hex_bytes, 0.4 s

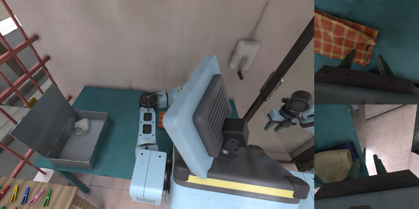R 605 666 449, 0 100 0, 99 0 -13, 40. L 249 796 614, -8 100 0, 100 8 -4, 62. Base. Camera 1569, 1 74 68, 100 -2 0

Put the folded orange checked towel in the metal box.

800800800800800800A3F7FE82C8F18068077FB68A800800800
